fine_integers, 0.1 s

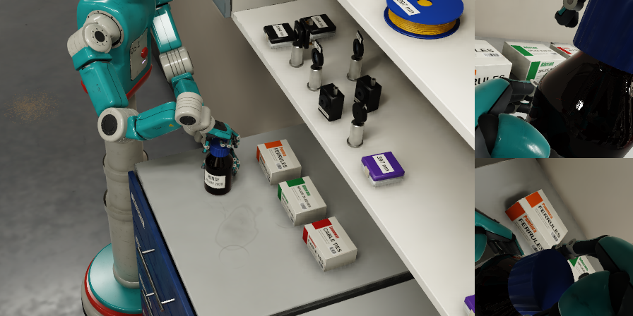R 405 -200 132, 0 -1 -100, 71 70 -1, 63, tips 10 -7 82, 15 69 82, 4 69 83, -6 26 44, -14 25 39. L 406 -195 58, 30 -92 -26, -95 -31 -1, 63, tips 13 12 80, 15 -61 83, 4 -61 84, -7 -61 81, -17 -56 72. Camera 982 -1471 1362, -29 68 -67, 92 40 2
40468,-20043,13245,12077,28997,-107,6340,1034,-695,8156,1521,6855,8247,386,6856,8250,-645,2631,4377,-1382,2538,3937,40622,-19526,5804,16565,-12109,12726,6271,1288,1198,7974,1467,-6075,8295,384,-6051,8354,-680,-6078,8111,-1709,-5611,7193

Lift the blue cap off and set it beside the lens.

40519,-19851,13337,18678,25251,-49,6340,1042,-696,8170,1517,6857,8270,383,6873,8249,-651,2663,4324,-1412,2598,3869,40660,-19442,5655,16604,-12056,12683,4763,838,-3249,7747,1349,-2958,7683,327,-3555,7705,-759,-5180,8105,-1701,-5370,7234
